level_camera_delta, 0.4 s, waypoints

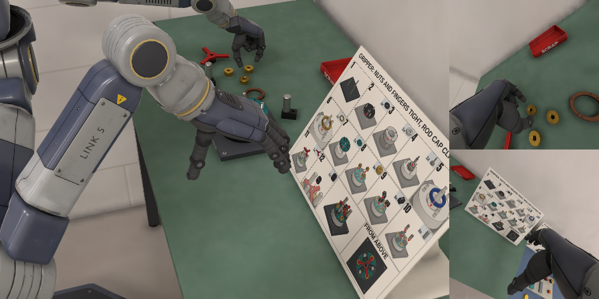R 3 538 619, 0 100 0, 96 0 28, 96, tips 15 -12 123, 21 106 124, 4 106 125, -13 107 122, -28 104 102. L 47 829 1375, 0 100 0, -88 0 -47, 21, tips 15 -22 124, 15 -71 125, 6 -44 75, -10 -40 66, -21 -39 60. Base. Camera 865, -1 64 77, 100 2 0

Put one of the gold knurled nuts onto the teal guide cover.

Rt500500500 L500520499500500500501t500500500i500500500m500500499r500500500l500500500 B500500500
